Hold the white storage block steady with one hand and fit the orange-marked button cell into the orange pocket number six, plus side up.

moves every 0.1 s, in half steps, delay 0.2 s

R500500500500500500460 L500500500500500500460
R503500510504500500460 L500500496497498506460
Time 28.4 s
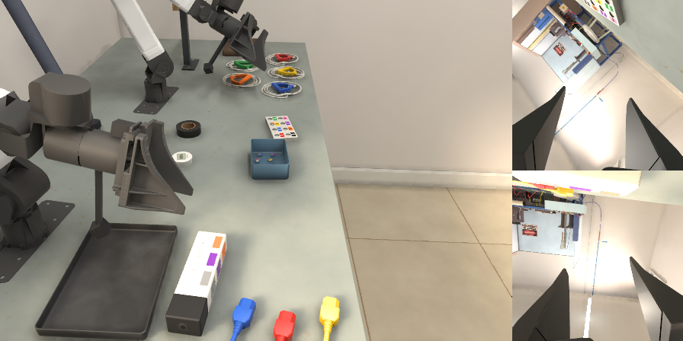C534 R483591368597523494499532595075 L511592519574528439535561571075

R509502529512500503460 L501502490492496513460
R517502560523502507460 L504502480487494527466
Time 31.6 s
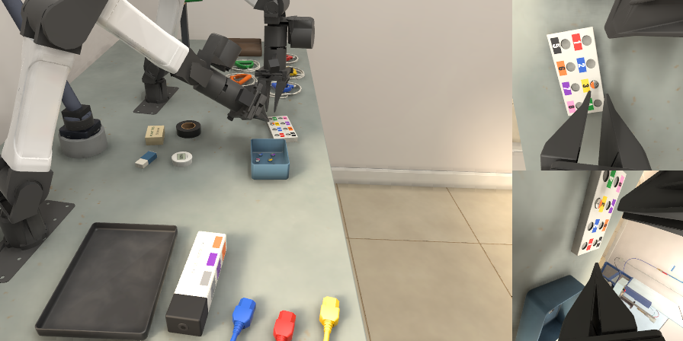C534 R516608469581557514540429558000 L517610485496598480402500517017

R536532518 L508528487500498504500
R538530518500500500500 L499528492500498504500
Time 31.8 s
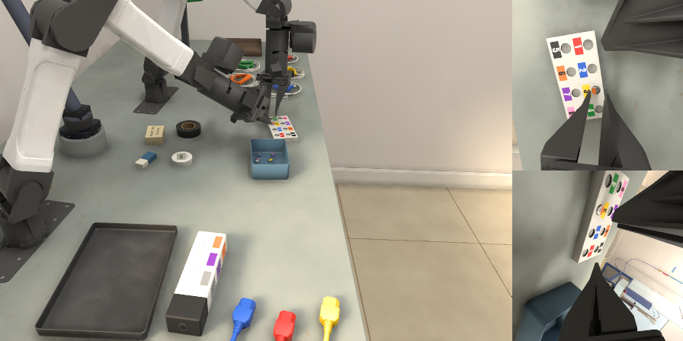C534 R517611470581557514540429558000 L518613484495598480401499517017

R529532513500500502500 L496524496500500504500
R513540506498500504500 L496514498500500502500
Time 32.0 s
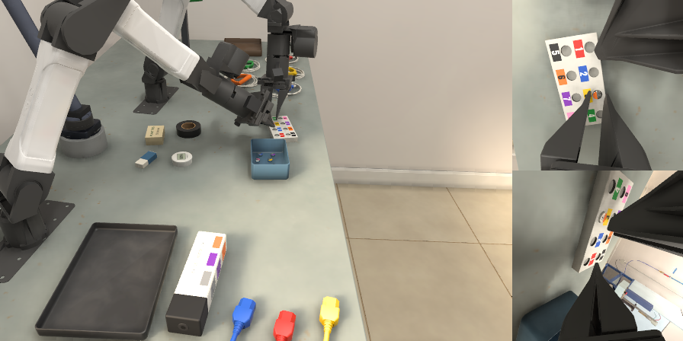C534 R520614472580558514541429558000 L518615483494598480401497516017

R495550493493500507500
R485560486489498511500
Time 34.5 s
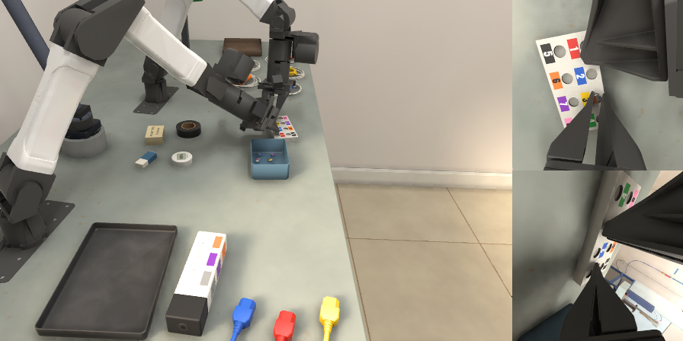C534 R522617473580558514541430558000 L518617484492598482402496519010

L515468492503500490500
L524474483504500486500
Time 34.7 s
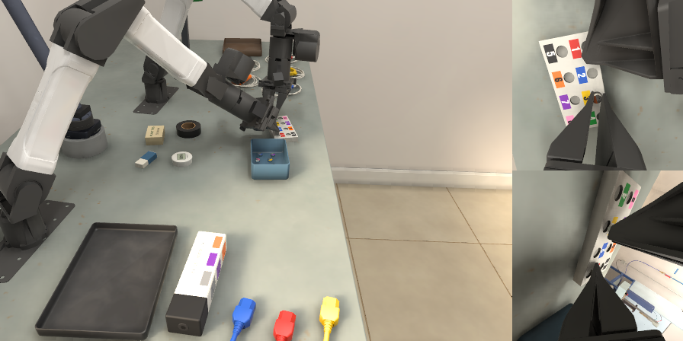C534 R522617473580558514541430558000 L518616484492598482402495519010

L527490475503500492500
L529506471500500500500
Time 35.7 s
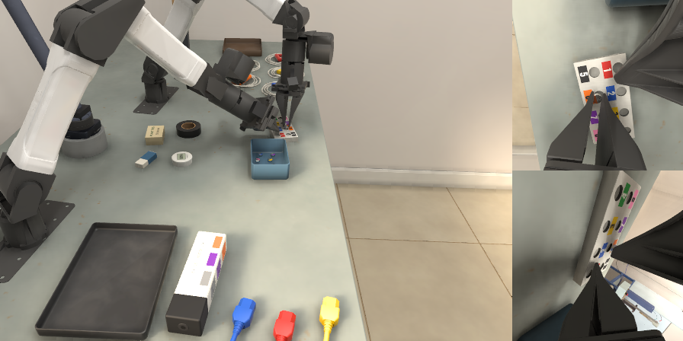C534 R522617473580558514541429558000 L527616478495598483402498519010

R456612459
hold
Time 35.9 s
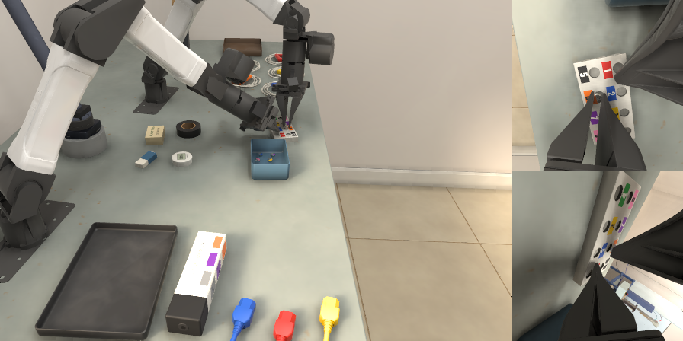C534 R522617473580558514541429558000 L527617478494598483402498519010

hold
L498508498498506502500
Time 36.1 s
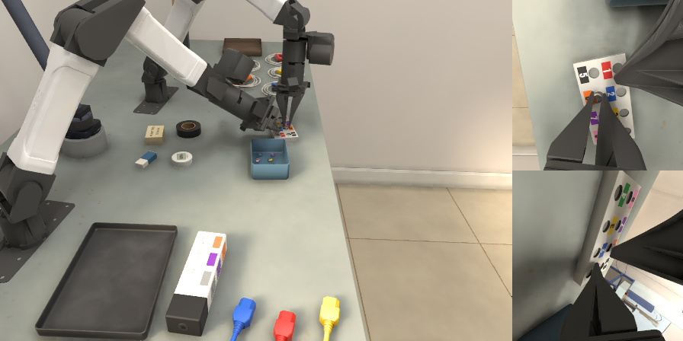C534 R522617473580558515541429558000 L527617478494598483402498519010

L494512497498510504500
L494512497
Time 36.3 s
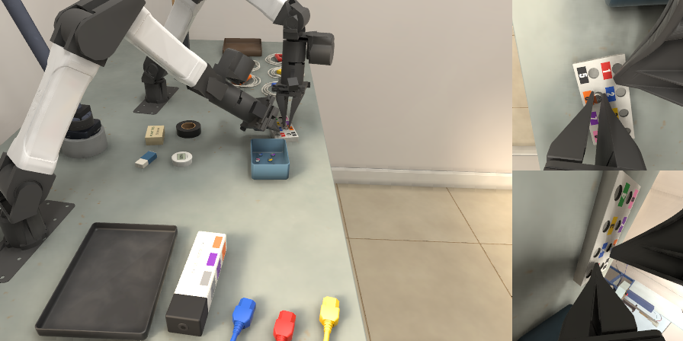C534 R522617473580558515541429558000 L527617478494598483402498519010

L496510498
L498508500500502502500
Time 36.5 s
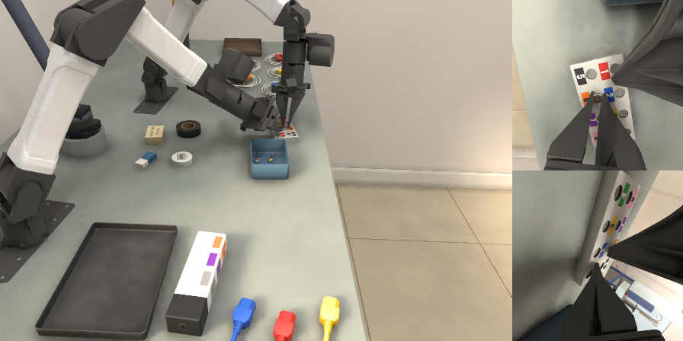C534 R522617473580558515541429558000 L526618478493598483403497523010

L498512502500502504500
L498514502502502504500
L494516501
hold
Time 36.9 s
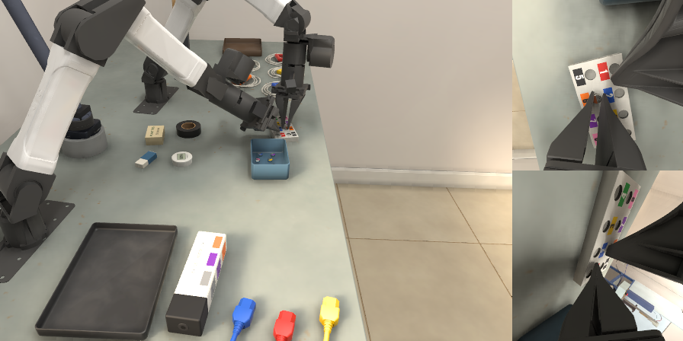C534 R522617473580558515541429558000 L526618478493598483403497523010

L494518503
L494518503503502506500
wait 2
L494516503502500504507
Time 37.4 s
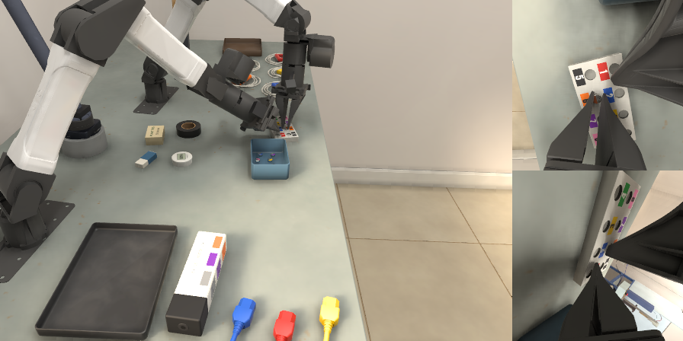C534 R522617473580558515541429558000 L526618478493598483403497524010

hold
hold
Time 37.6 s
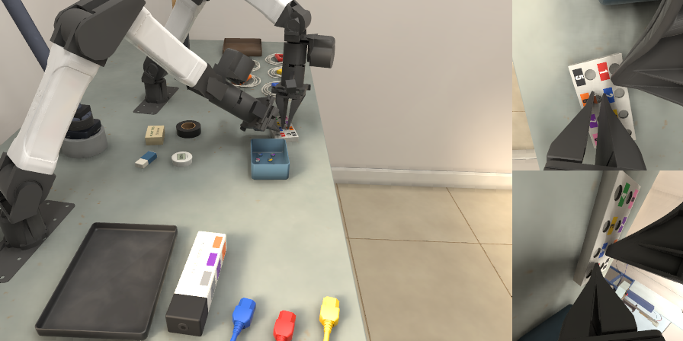C534 R522617473580558515541429558000 L526618478493598483403497523010

hold
L494512503
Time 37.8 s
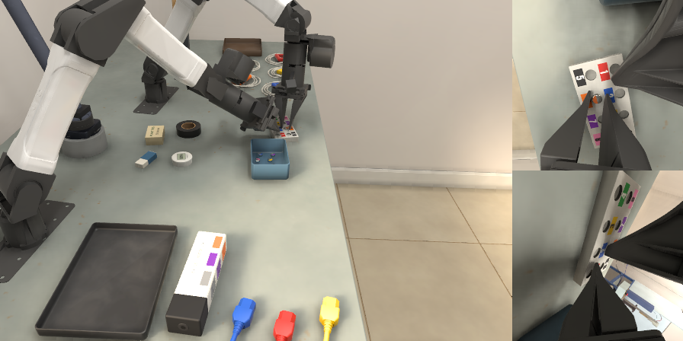C534 R522617473580558515541429558000 L526618478493598483403497523017

L498490502500502502500
R456608459 L504464502498502498500
R463592468479498524500 L507444507
R472574477484498518500 L513430514499500494522
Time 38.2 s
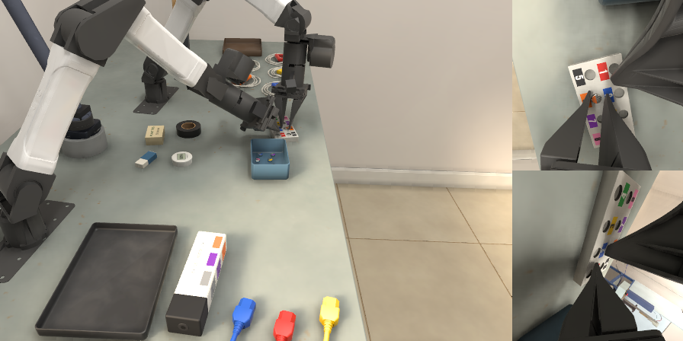C534 R522617473580558515540429558000 L526617478492598483403496524017

R482554484488500513500 L514422532
R491532493493500507500 L517422546
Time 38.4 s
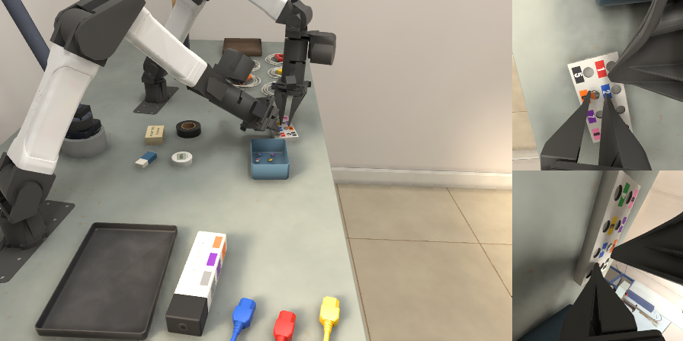C534 R522617473580558515540429557000 L526615479491598483403495524017

R496492504498500502500 L516436552
R495452511500500498500 L513452544500500496500
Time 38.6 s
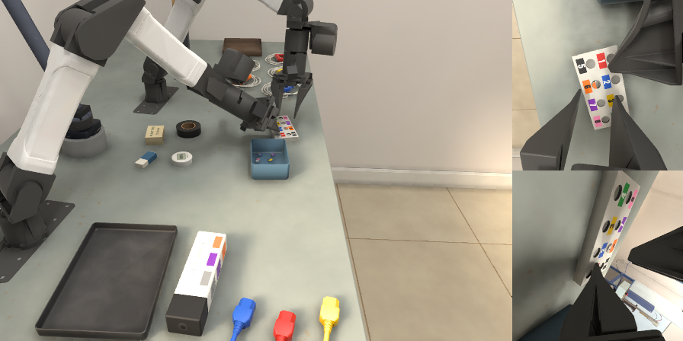C534 R522617474581557515540429557000 L527609481492598483403497524039

R477432505500500500500 L509468529
R458418499500500500525
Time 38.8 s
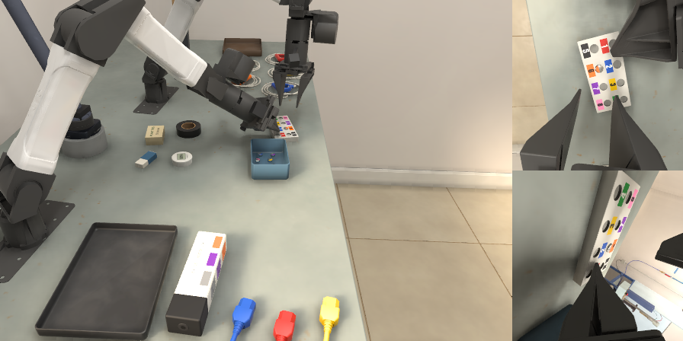C534 R522617474580558515540429557000 L528605486493598483403497524039

R446410496
R445418492
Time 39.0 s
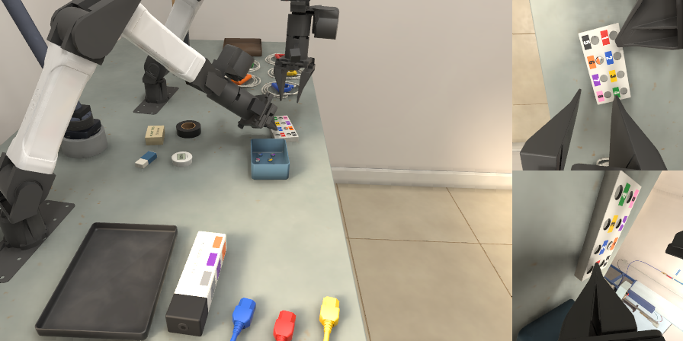C534 R520614473579560513542431559000 L528603488493598483403497524039

R457450491
hold
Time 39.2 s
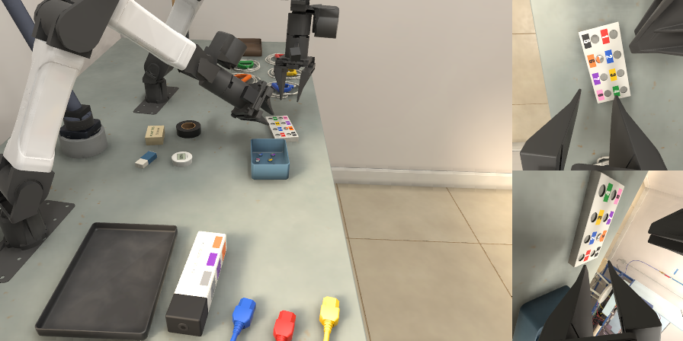C534 R515606474580558514541430558025 L528603488493598483403497524039

hold
R491504493
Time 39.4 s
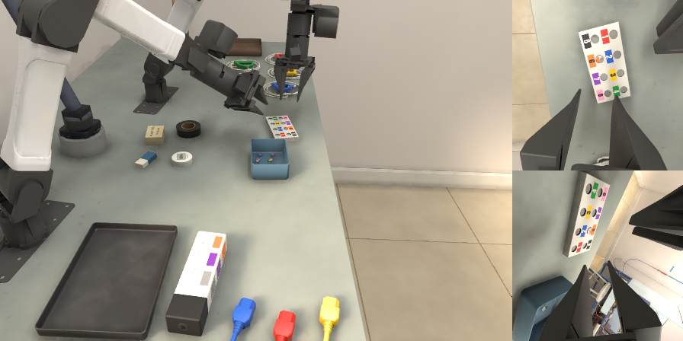C534 R513602473581557515540428557025 L528603488493598483403497524039

hold
hold
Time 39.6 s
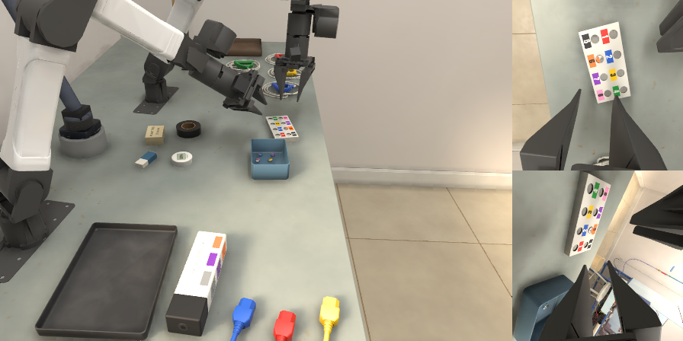C534 R512602473581557515540428557025 L528603488493598483403497524039

hold
hold
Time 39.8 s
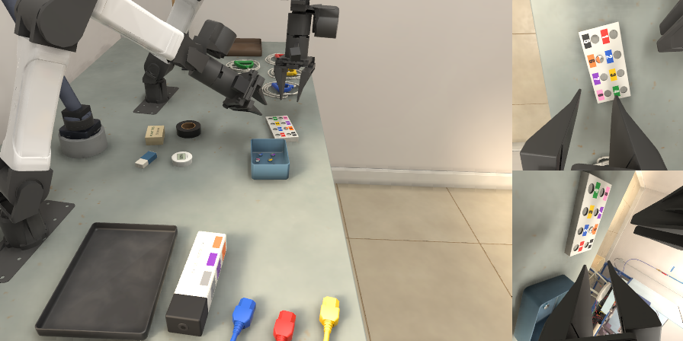C534 R512602473580557515540429557025 L528603488493598483403497524039

hold
hold
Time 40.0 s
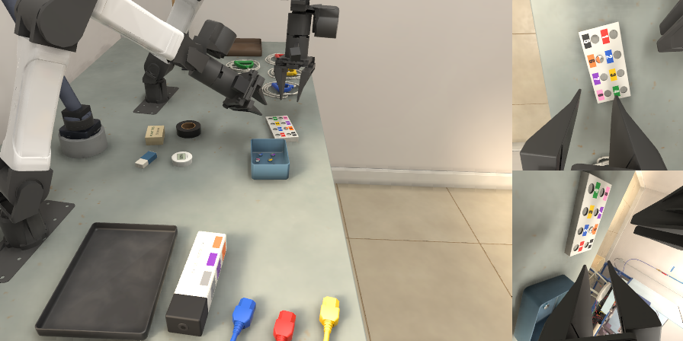C534 R512602473580557515540429557025 L528603488493598483403497524039

hold
hold
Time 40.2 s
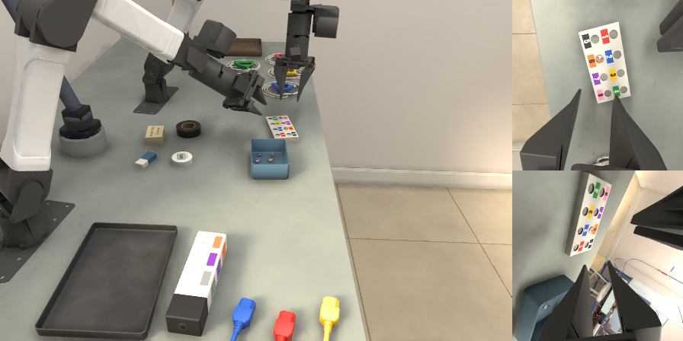C534 R512602473580557515540429557025 L528603488493598483403497524039

done
